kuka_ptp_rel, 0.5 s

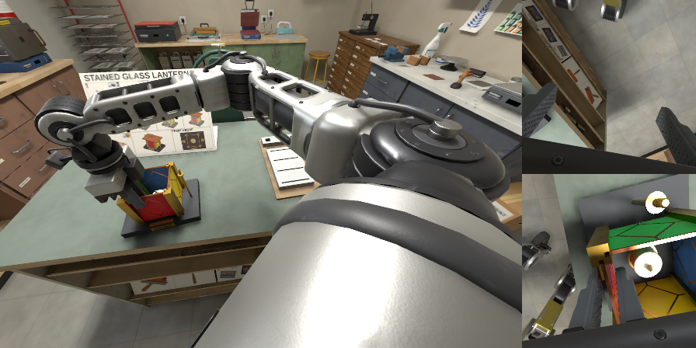R joints 89 26 -92 90 -91 87 12, 468 -82 113, 0 0 -100, 80 -60 0, 16. L joints 135 49 -94 135 -48 91 -95, 237 149 300, 0 0 -100, 0 100 0, 110. Torso joints 468. Base. Head -53 47. Camera 88 -64 461, 41 -55 -73, -80 -60 0

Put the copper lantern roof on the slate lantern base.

R: PTP_REL {A1 4.76, A2 3.00, A3 3.16, A4 3.41, A5 4.30, A6 5.13, A7 0.94}
R: GRIP(56.3)
L: PTP_REL {A1 0.02, A2 -0.10, A3 0.01, A4 -0.03, A5 0.03, A6 -0.02, A7 0.05}
